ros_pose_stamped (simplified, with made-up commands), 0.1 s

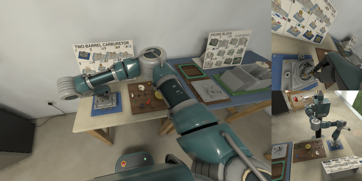R 457 113 103, -4 -11 -99, 77 -64 4, 0, tips 13 44 124, 16 54 126, 7 44 68, -10 41 61, -21 40 55. Base. Head -10 52. Camera 124 -14 555, 61 -11 -79, -17 -98 0
pose: {position: {x: 0.4566, y: 0.1129, z: 0.1033}, orientation: {x: 0.904, y: 0.423, z: -0.044, w: 0.041}}
gripper: {position: 0.0000}
thumb: {thumb_x: 0.0130, thumb_y: 0.0435, thumb_z: 0.1239}
index: {index_x: 0.0162, index_y: 0.0538, index_z: 0.1258}
middle: {middle_x: 0.0065, middle_y: 0.0439, middle_z: 0.0680}
ring: {ring_x: -0.0096, ring_y: 0.0408, ring_z: 0.0608}
little: {little_x: -0.0213, little_y: 0.0403, little_z: 0.0547}
base: {forward: 0.0000, left: 0.0000, turn_left: 0.000}
head: {pan: -0.175, tilt: 0.908}

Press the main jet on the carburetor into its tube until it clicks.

pose: {position: {x: 0.4561, y: 0.1114, z: 0.0887}, orientation: {x: 0.904, y: 0.423, z: -0.048, w: 0.041}}
thumb: {thumb_x: 0.0154, thumb_y: 0.0505, thumb_z: 0.1220}
index: {index_x: 0.0172, index_y: 0.0454, index_z: 0.1230}
middle: {middle_x: 0.0065, middle_y: 0.0440, middle_z: 0.0670}
ring: {ring_x: -0.0096, ring_y: 0.0415, ring_z: 0.0595}
little: {little_x: -0.0209, little_y: 0.0400, little_z: 0.0549}
base: {forward: 0.0000, left: -0.0001, turn_left: 0.000}
